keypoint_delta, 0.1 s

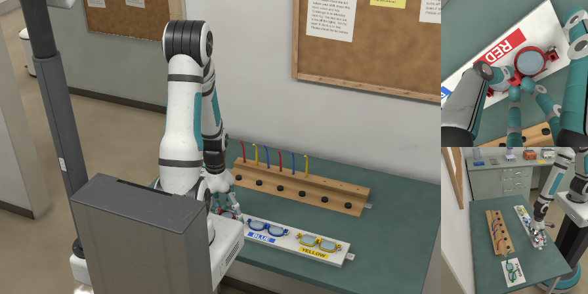R -62 1103 1335, 0 100 0, 44 0 90, 16, tips 0 -15 146, 89 -29 145, 10 13 147, -10 14 147, -90 -29 145. Base. Camera 1146, -3 55 84, 100 5 0

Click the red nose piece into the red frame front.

R501493501506501513493501486t500512493m492490493r509491494l500500500
